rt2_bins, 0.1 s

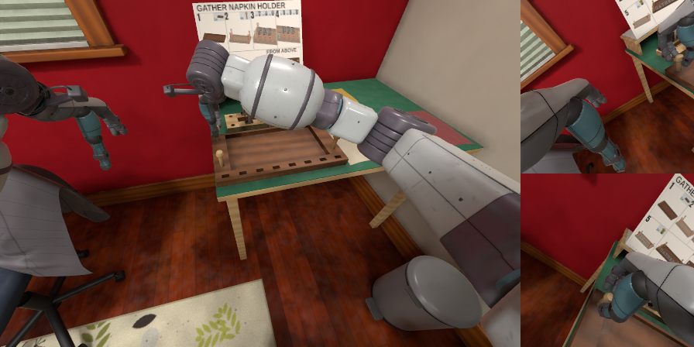R 830 9 82, -1 -1 -100, 100 1 -1, 31, tips 22 32 153, 30 84 155, 5 84 154. L 730 279 135, 0 0 -100, -100 0 0, 119, tips 22 14 152, 30 -130 154, 6 -130 154. Base. Camera 256 -18 460, 65 -15 -75, -23 -97 0

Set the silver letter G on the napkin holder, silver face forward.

0 128 128 133 128 128 128 188 128 128 128 128 128 128 128 128 128 128 128 128 128 128 128 0 128 128 128 128 128 128 128 128 128 128 128 128
